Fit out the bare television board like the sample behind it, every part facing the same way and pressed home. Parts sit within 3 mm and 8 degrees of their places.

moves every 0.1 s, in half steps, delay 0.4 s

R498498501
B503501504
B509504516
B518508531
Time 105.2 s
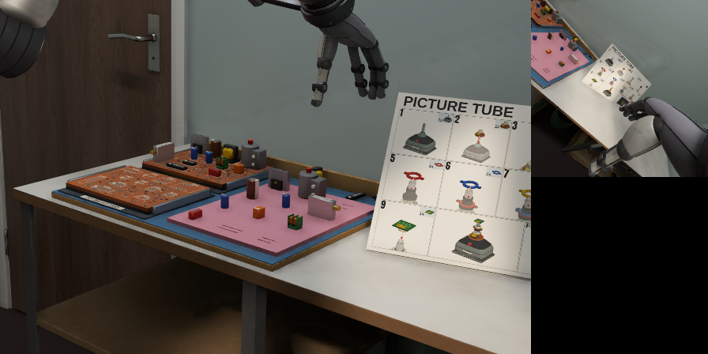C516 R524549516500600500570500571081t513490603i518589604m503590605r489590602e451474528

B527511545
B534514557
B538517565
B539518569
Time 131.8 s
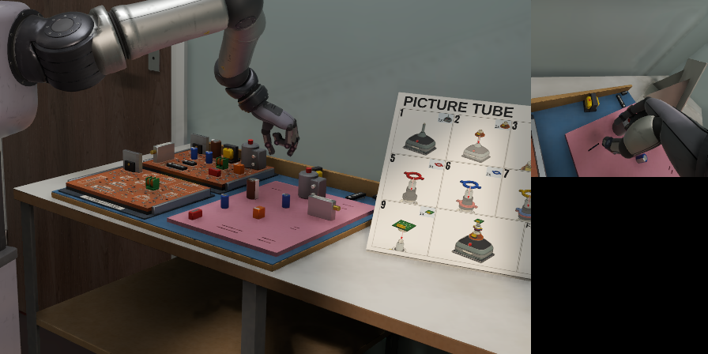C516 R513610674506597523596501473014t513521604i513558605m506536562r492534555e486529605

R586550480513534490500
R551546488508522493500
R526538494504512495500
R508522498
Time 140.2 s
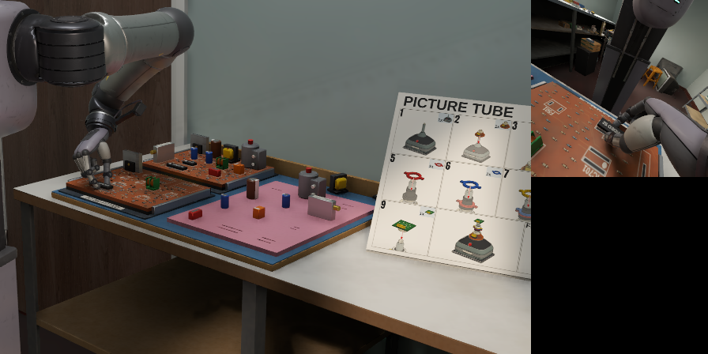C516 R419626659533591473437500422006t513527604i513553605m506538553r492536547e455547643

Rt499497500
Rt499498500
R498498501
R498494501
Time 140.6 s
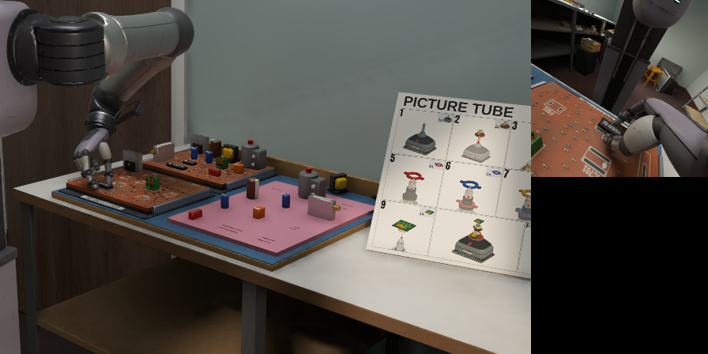C516 R419626659533591473437500422010t514524604i513556605m506538553r492536547e455547643

R499490498508500509500
R501484495519500524500t500499500m500499503r500499502
R505482492526500533500i500501500m500499506r500498505
R505488492524500530500m499499506r500498506
R502494496517500520500m499500505r500499505
R499498498m500500502r500500504
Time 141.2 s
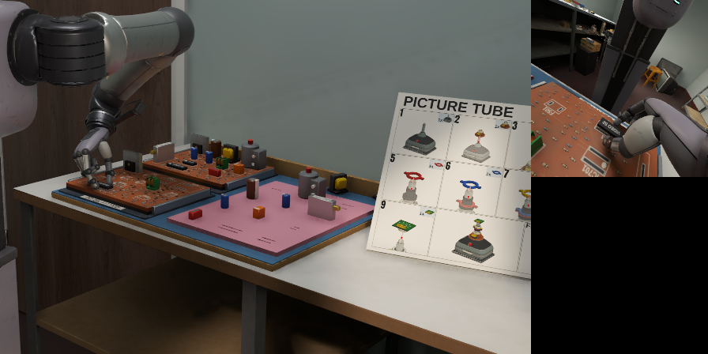C516 R419625659532591474437500422013t513522604i513556605m506538553r492536547e456546642

Rm500500502
Rm500500502
hold
hold
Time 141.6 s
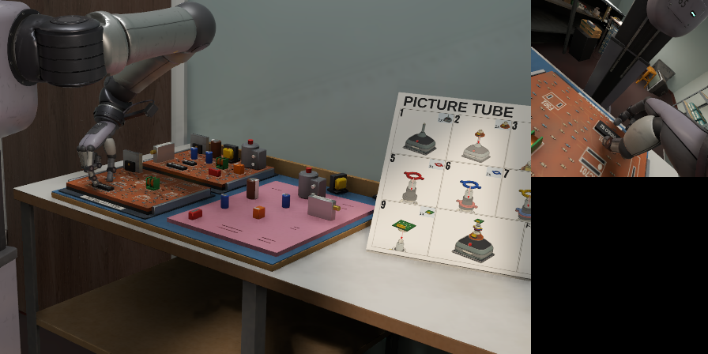C516 R420623658515598488437500422013t513521604i513557605m505536559r492534553e466543636

Rt500504500i500496500
Rm500500501
Ri500496500
Rt500503500i500496500
Rt499503500i500496500
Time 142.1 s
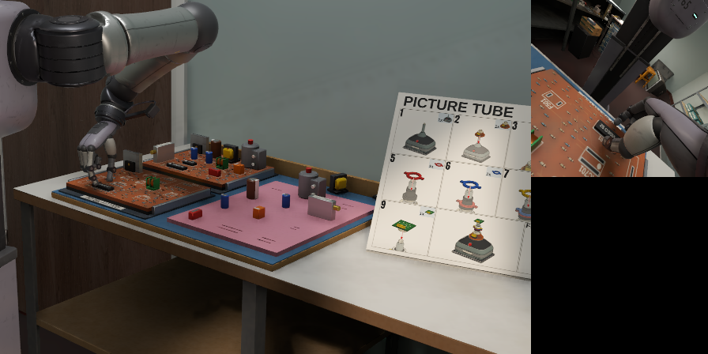C516 R419623659513598489437500422013t513521604i513557605m505536562r492534555e466543635

Ri500496500
Rt499503500i500495500
Rt500503500i500495500
Rt500503500i500495500
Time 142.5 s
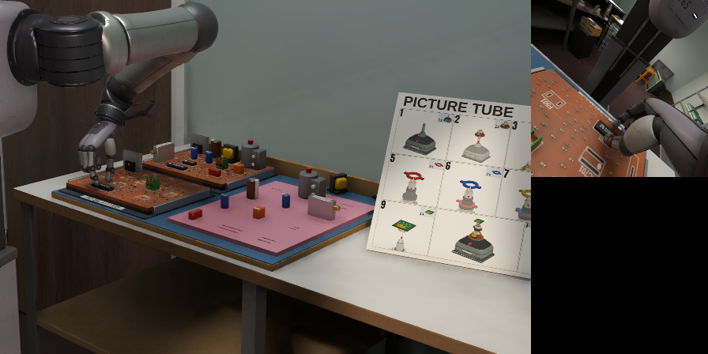C516 R419623659513598489437500422006t513525604i513552605m505536562r492534555e466543635

Rt501504501i501495500
Rt500503500i500496499
R497504499t500504500
R497510499t500505500i500498500
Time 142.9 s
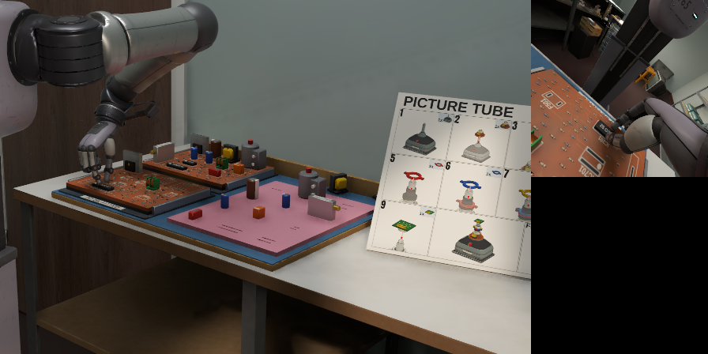C516 R419623658514598489437500422000t512529604i513547606m505536563r492534555e466543635

R499514498t500505500
R500514500t500504498i500497499
R500520500t501514494i502488495m500500498r500500498
R500524500t503524488i504479488m500500497
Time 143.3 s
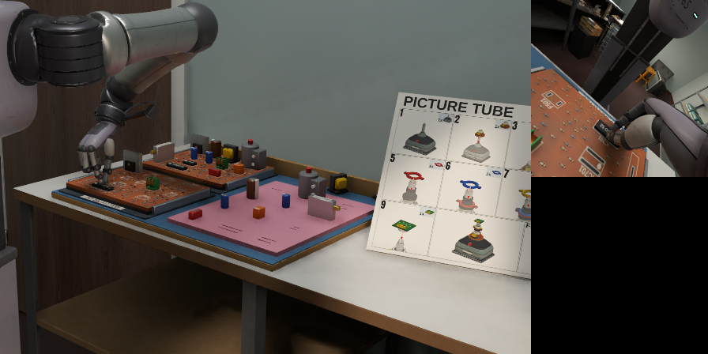C516 R419624658513598489437500422000t513532605i514543605m505536563r492534555e466543635

R501526502t503529485i505476485r500500497
R502526499500500500500m500500497
R502526499t503528486m500500497r500500498
Ri504479487r500500498
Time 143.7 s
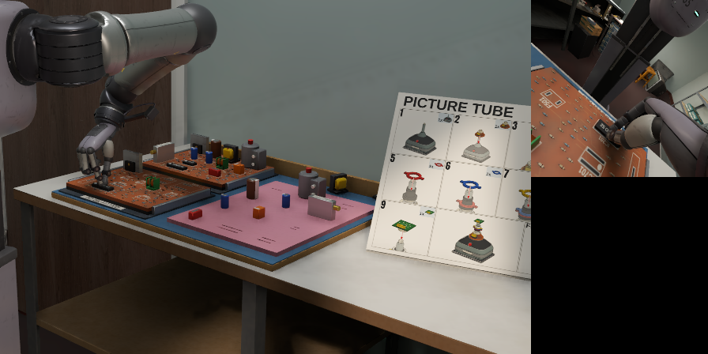C516 R419624658513598489437500422000t513532605i514541605m505536562r492534554e466544636

R502528499m500500497r500500498
Rr500500498
Rm500500497r500500498
Rr500501498
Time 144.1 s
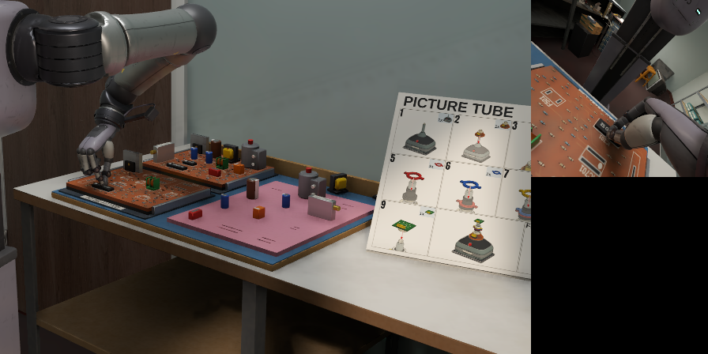C516 R419625659513599490437500422000t513532605i515539604m505536557r492534551e466544636

Rr500501498
Rm500501499
Rm500501499r500501499
R502520499t502524488i503483490m500501500
R502508499t500509496i500498498m500500503r500499503
R502498499t499490500i498517502m500499507r500500505
R502496499t500483500i498524502m500499507r500500506
R513478499t500483501i498522502m500499504r500499505
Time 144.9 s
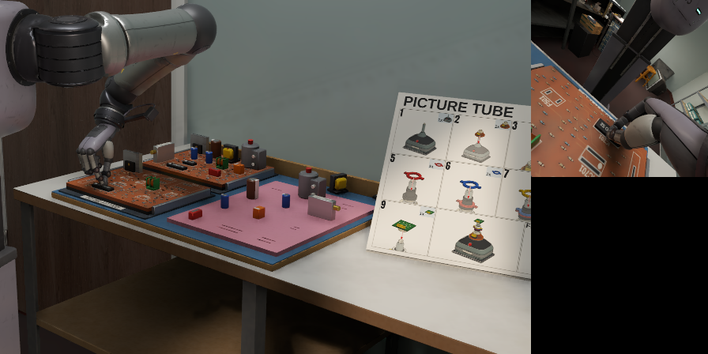C516 R419625659513599490437501422000t513532605i515539604m505537553r492535548e466544636

R534452499501500502500i499517500m500500502
R571436498502500503500i500505500m500500502r500499502
R610440498506500506500i500501500
R642454497507498508500
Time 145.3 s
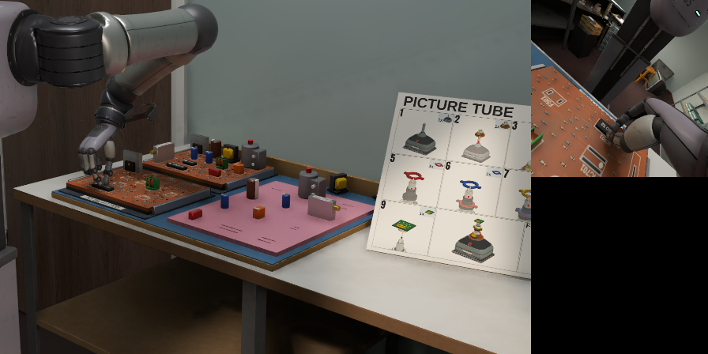C516 R419624659513599489437500422004t513527604i514549604m505536559r492535552e466544635

R657470498507498508500
R660480496504498507500
R661488498504500507500
R661496498504500507500
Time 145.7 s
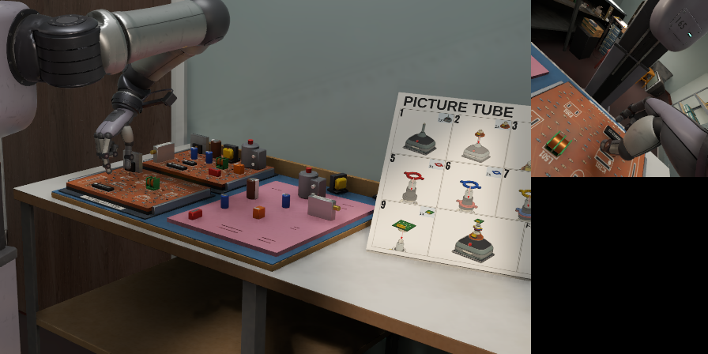C516 R431615659511599491437500422022t513516605i513564605m505536562r492534555e474539628

R661502498506498506500
R651510497506498506500
R633518498505498504500
R601522498505500504500
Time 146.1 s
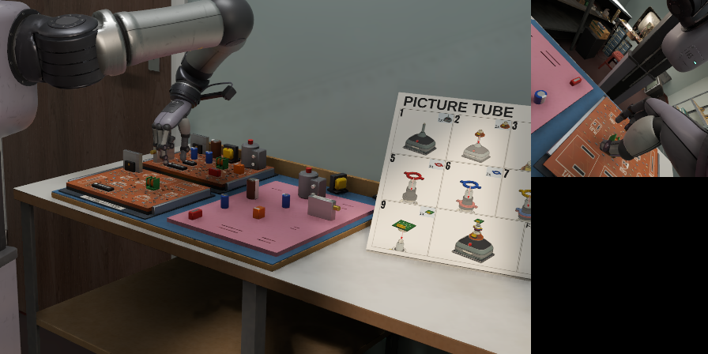C516 R456611658506600494438500422022t513515605i513563605m505536562r492534555e483538616

R563524500
R532518500
hold
R502502499
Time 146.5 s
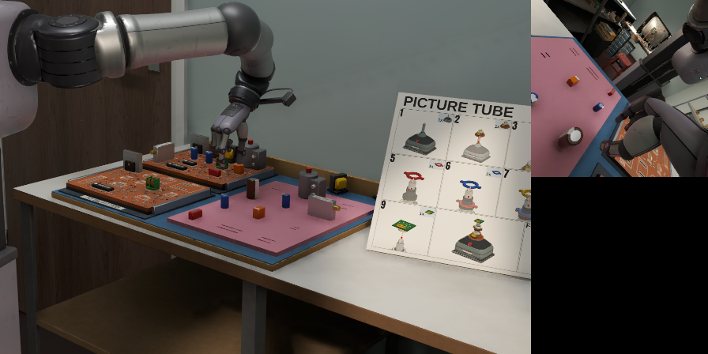C516 R487612658501600498438499422022t513515605i513563605m505536562r492534555e485541613

R497500499
hold
hold
hold
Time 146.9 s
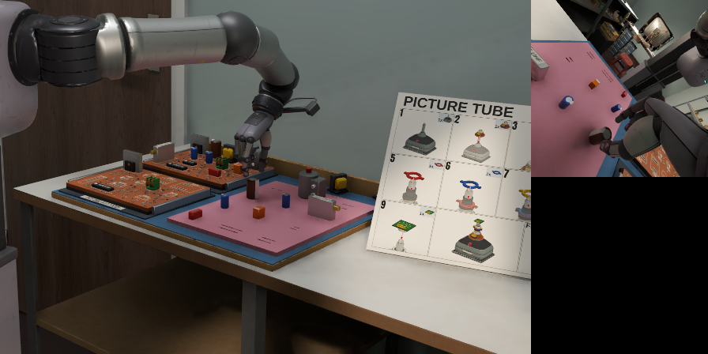C516 R496616658499600499438499422022t513515605i513563605m505536562r492534555e485545615

hold
R498498501
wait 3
R496508500500498500500
R494520501500496500500
R494528501500494500500
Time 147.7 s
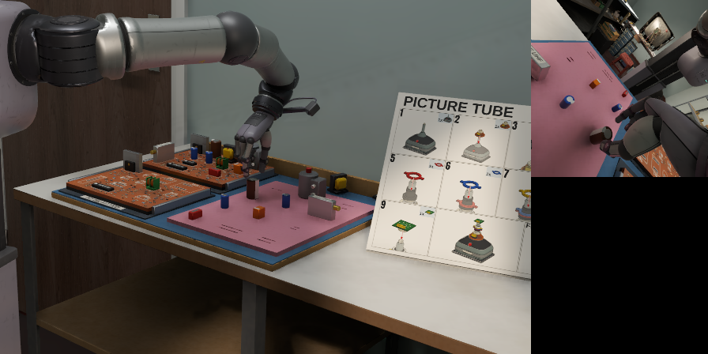C516 R496616658500600499438499422022t513515605i513563605m505536562r492534555e484545615

R496530500
R497524502502498499500
R498518501
R497508499
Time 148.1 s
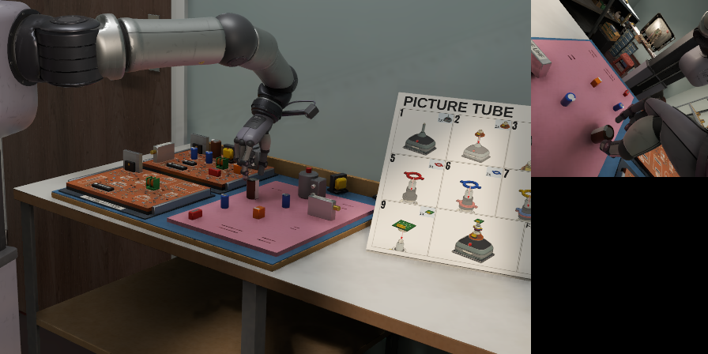C516 R496618658500600499439499421022t513515605i513563605m505536562r492534555e484546616

hold
hold
hold
Rt500505500i500496500
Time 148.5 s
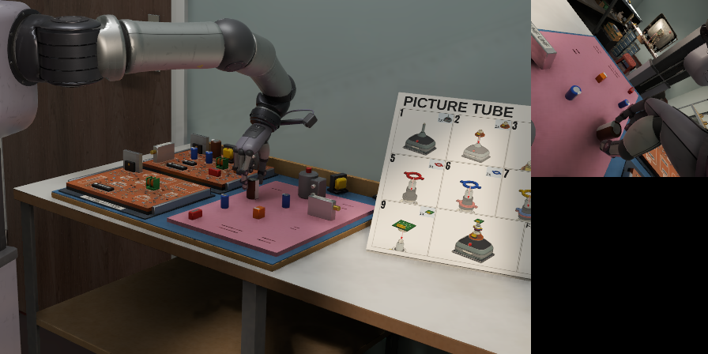C516 R495623659500600500440500420022t513515605i513563605m505536562r492534555e483548617

Rt500506500i500495500
Rt500506500i500495500
Rt500506500i500495500
Rt500505500i500495500
Rt500505500i500495500
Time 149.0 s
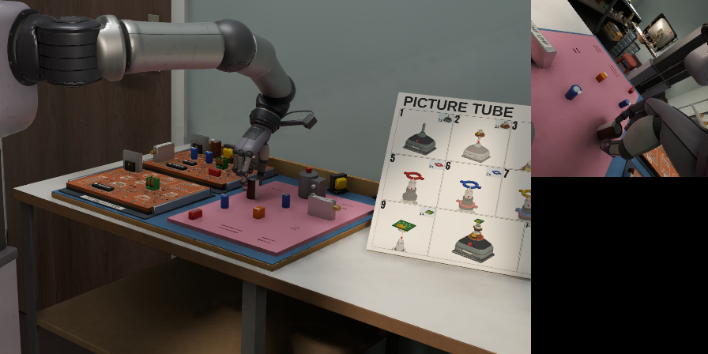C516 R495623658500600500440500420019t513517605i513562605m505536562r492534555e483548617

Rt500503499i500496499
Rt500510497i501490497m500500498r500500498
Rt501516495i502485495m500500497
Rt502518494i503484495r500500497
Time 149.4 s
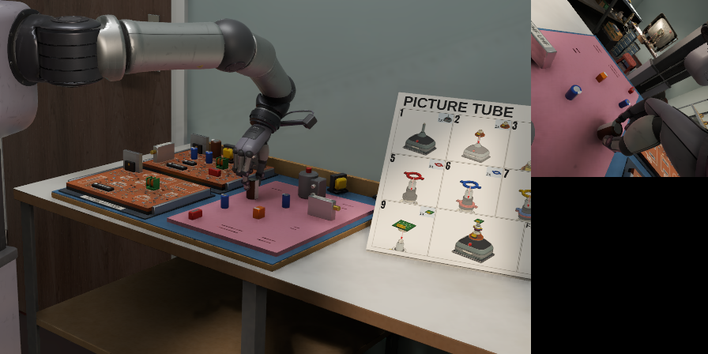C516 R495623658500600500440500420012t513523605i513557606m505536562r492534555e483548617

Rt502518494i503483495m500500497
R497494499m500500497r500500498
R497488499r500500498
R499478498i502482494m500500497r500500498
R497468499500496500500
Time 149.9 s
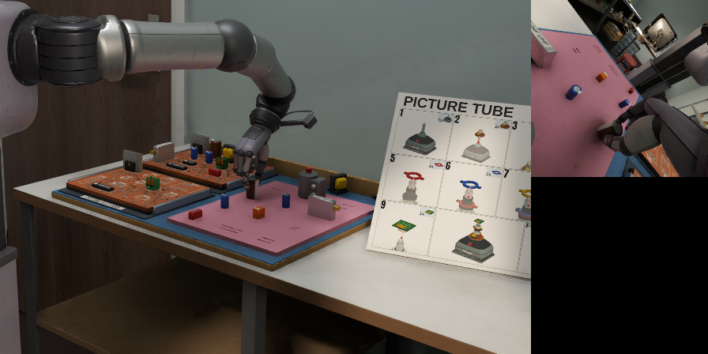C516 R495623658500600500440500420010t513524605i513556605m505536560r492534554e483548617

R485462506500476500500m500500497r500500498
R468460512500454500500
R456466519500436500500
R451476519500426500500m500501499r500501498
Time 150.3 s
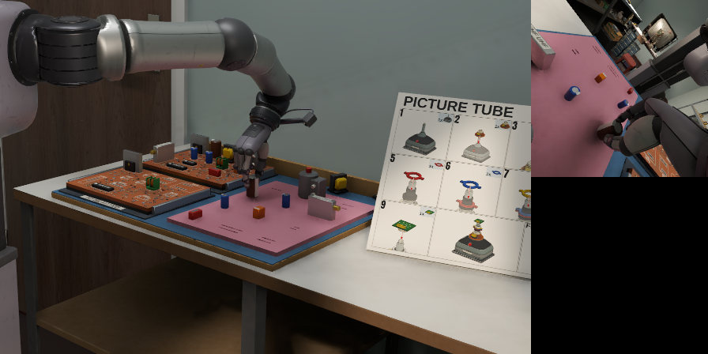C516 R495622658500600500440500420009t513525604i513556606m506536557r492534551e483548617

R451484519500422500500
R451490519500422500500
R449490521500422500500
R449492521500422500500m500501499r500501499e486486515
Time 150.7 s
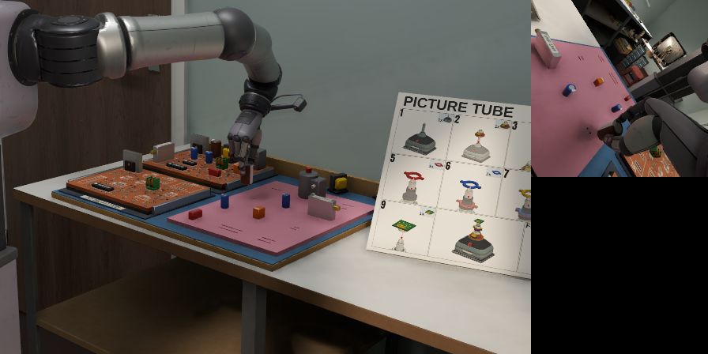C516 R491615660500600500461500408009t513525604i513556605m506536554r492534549e483543618

R448492522500422500500
R449496521500422500500
R449496521500422500500
R449496521500422500500
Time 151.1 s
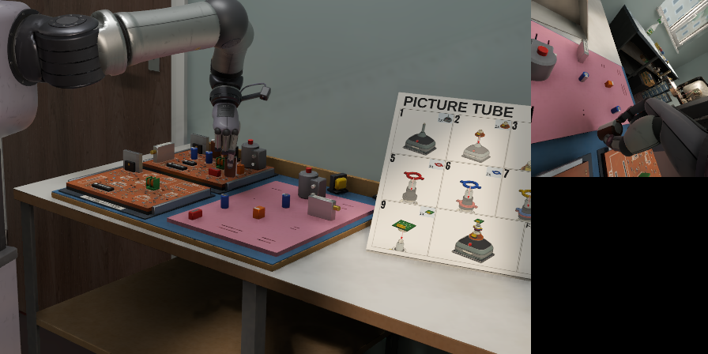C516 R483613664500600500509500400010t513525604i513556605m506537553r492535547e480538621

R449496521500422500500
R449498521500422500500
R449498521500422500500
R449500521500422500500
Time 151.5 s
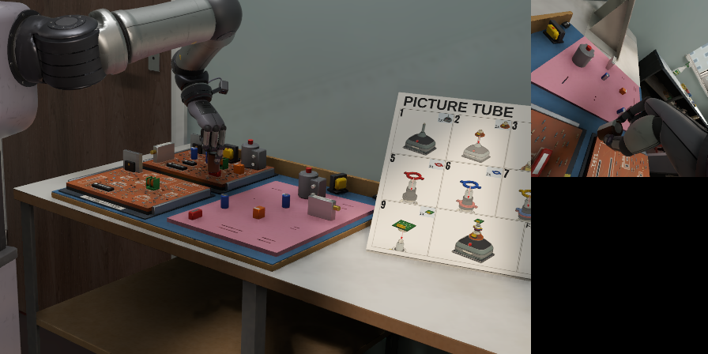C516 R474612668500600500555500417010t513525604i513556605m505538552r492536547e477536624

R449498521502422499500
R449500521502422499500
R449500521501422502500
R449502521500422500500
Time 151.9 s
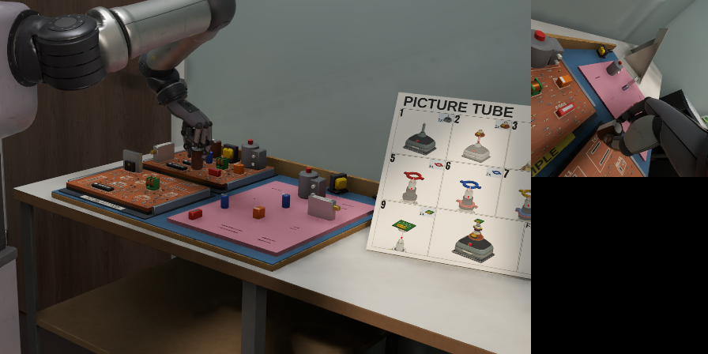C516 R465612672500600499588500453010t513525604i513556605m506538552r492536547e474532626

R449504521500422500500e501496497
R449504521500422500500
R449508521501422502500
R451510519501422502500
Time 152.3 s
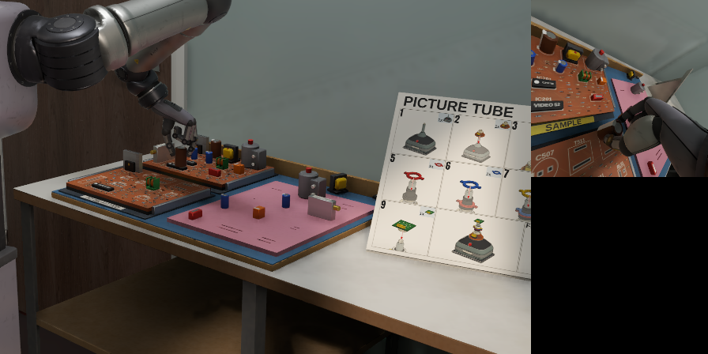C516 R456613676500600500600500501010t513525604i513556605m505538552r492536547e472529627

R456516516500432500500
R464518514500444500500
R476516510500464500500
R487512505500482500500
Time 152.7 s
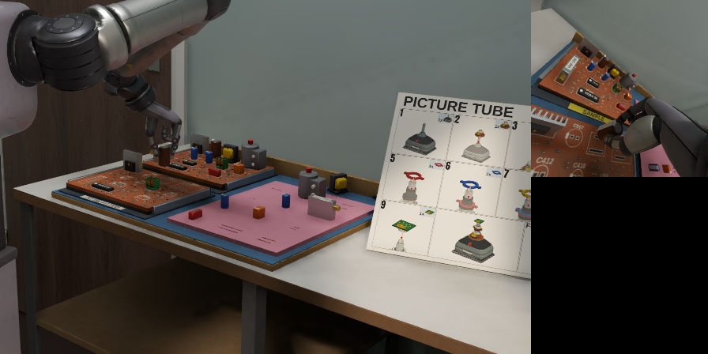C516 R447614680500600500588500548010t513525604i513556605m506538552r492536547e472528626

hold
R497502499
hold
hold
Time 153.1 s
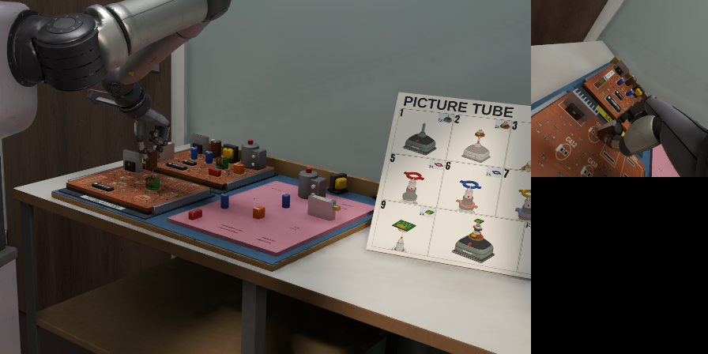C516 R441617683500600500564500577010t513525604i513556605m506538552r492536547e473528626

hold
R496502498505496497500
R495506496509494495500
R495510496507494496500
R496510498
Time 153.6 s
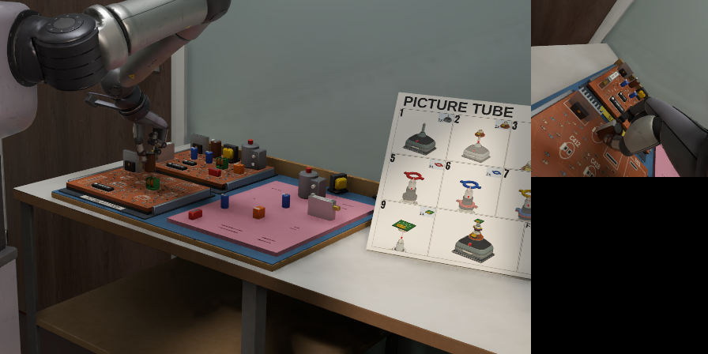C516 R440618683500600500562500578010t513525604i513556605m506538552r492536547e472528626

R497510499
R497508499
R497506499
Rt502516495
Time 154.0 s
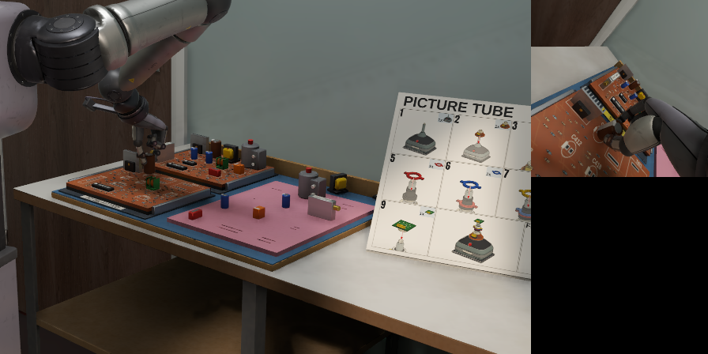C516 R440619683502600503560496580010t513525604i513556605m506538552r492536547e472529627

hold
hold
R500506500t503526489i505473488m500499501r500500501
R500510500t505537480i508463479
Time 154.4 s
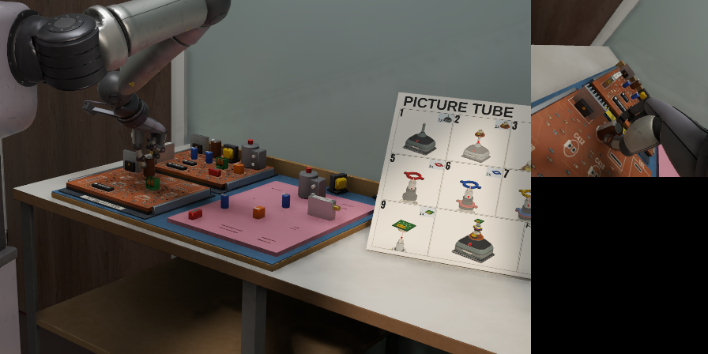C516 R440620683502600504560496580010t513525604i513556605m506538552r492536547e472530627

R499516498t505538479i508463478
R499520498
R500526500m500501500
R500528500i508462478r500500499
R500530500
R502530499
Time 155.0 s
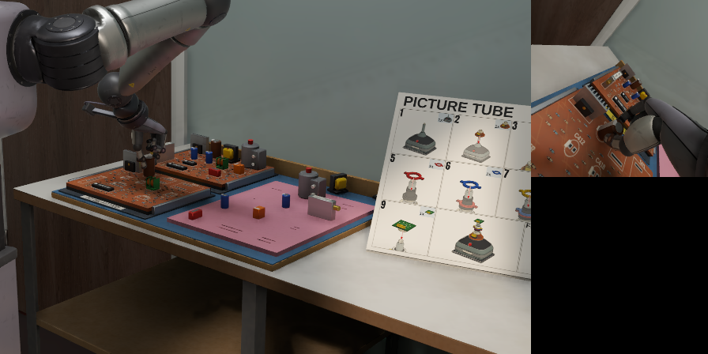C516 R440621683502600504560495580008t513526604i512556605m506537553r492536547e472530628

R502530499
R502532499
R502534499496500500500
R502534499
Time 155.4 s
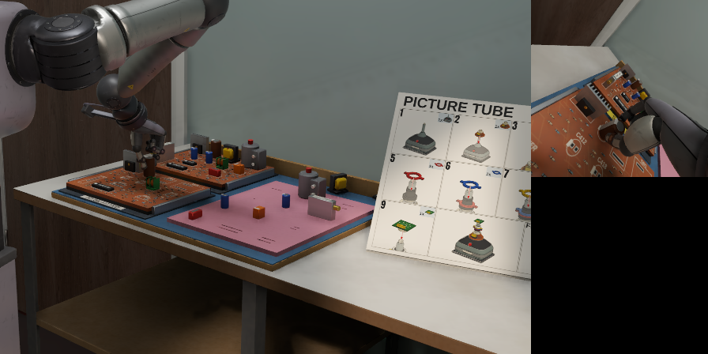C516 R439622683502600505560494580008t512527603i512557605m506538553r492536547e472531628

hold
hold
R502518499t504527487i506468486
R502506499t501510497i502488497
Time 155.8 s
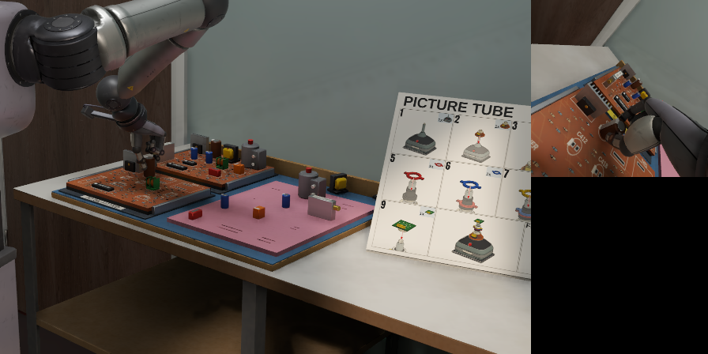C516 R439622683503600505560494580008t512528603i512558605m506538553r492536547e472532628

R502502499t500499500i500501500
R503496498t500498500i500502500
R519472493t500498500i500503500
R542444489t500497500i500504500
R581430480498500501500t500485500i500512500m500499504r500499504
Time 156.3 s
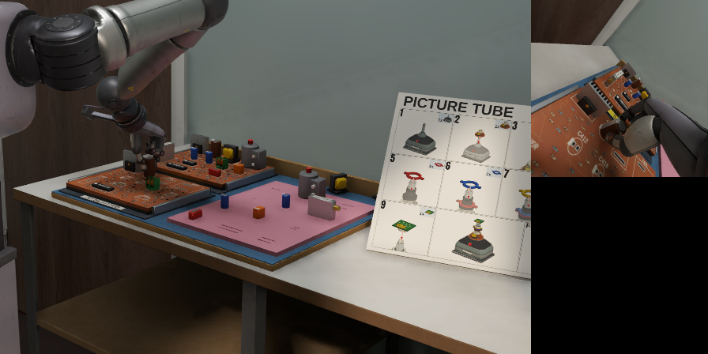C516 R439622683503600505560495580009t513527603i512558605m506538553r492536547e472531628

R615436471t500482500i500510500m500500505e566468387
R637452465497502502500t500487501i500506500m500500505r500499504e568488374
R646466465m500500505r500499505e561504371
R648476464e547516379
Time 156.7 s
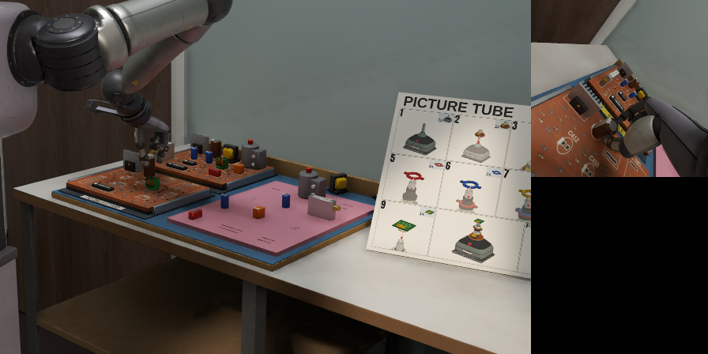C516 R443618682502600503560496580014t513523604i512561605m506538553r492536547e474528624

R650484463497502499500m500499503r500499504e536524388
R650490463496502500500e527530400
R651496465
R651502465m500500501
